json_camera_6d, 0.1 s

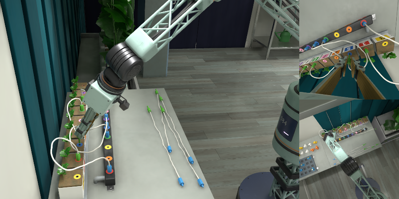R -242 112 1040, -50 66 56, -35 44 -83, 14. Base. Camera 1583, 4 -87 -49
{"arm": {"position": [-0.242, 0.112, 1.040], "rotation": [0.793, 0.609, -0.013, -0.352, 0.441, -0.825], "gripper": 0.014}, "base": [0.000, 0.000, 0.000]}

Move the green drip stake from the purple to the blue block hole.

{"arm": {"position": [-0.242, 0.120, 1.045], "rotation": [0.796, 0.605, -0.019, -0.352, 0.437, -0.828], "gripper": 0.000}, "base": [0.000, 0.000, 0.000]}
